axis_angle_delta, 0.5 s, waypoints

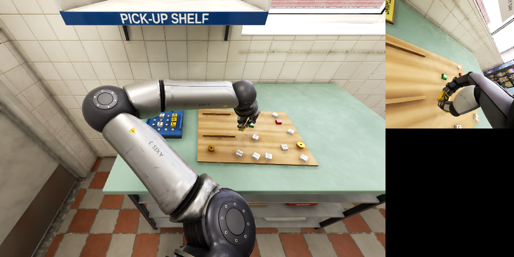R 69 -517 82, 0 0 -100, -42 -91 0, 16, tips 13 24 104, 20 52 105, 6 53 105, -8 34 48. Base. Head -67 45. Camera 82 -77 463, 28 -65 -70, -92 -39 0

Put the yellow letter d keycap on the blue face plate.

position: 9.6 -0.4 0.2; rotation: -0.01 0.00 1.00 47.8; gripper: 0.1; thumb: 0.1 1.0 -0.3; index: -0.1 -0.6 -0.2; middle: 0.0 -0.5 -0.2; ring: 0.0 0.1 -0.1
